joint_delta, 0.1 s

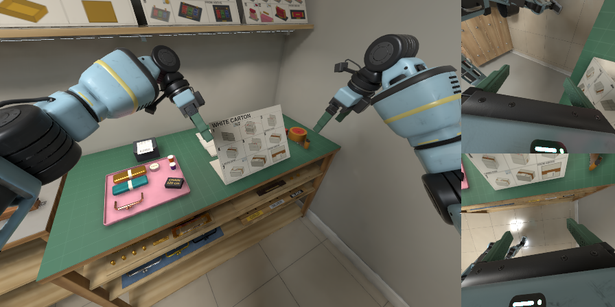R joints 89 37 -33 75 62 -112 171, 596 -344 368, 27 15 -95, 51 -86 1, 110. L joints 112 11 -84 45 128 -100 -32, 547 41 365, -37 -48 -79, 85 16 -50, 110. Torso joints 489. Base. Camera 136 -5 625, 78 -4 -62, -6 -100 0

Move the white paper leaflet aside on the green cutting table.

R500500500499500500500500 L500499500498500499499500 B535469515
